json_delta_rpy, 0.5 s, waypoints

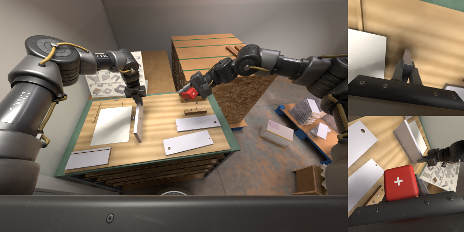R 566 -53 1115, 10 72 -69, 26 65 72, 42. L 644 219 975, 1 0 -100, 11 -99 1, 16. Base. Head 0 52. Camera 126 0 1509, 61 0 -79, 0 -100 0

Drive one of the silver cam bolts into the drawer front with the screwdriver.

{"right": {"position": {"x": 20.0, "y": 10.0, "z": -50.0}, "rotation": {"roll": -8.8, "pitch": -27.6, "yaw": 34.2}, "grip": 0.29}, "left": {"position": {"x": -1.1, "y": 0.1, "z": 0.2}, "rotation": {"roll": 0.4, "pitch": 0.6, "yaw": 0.1}, "grip": 0.00}}
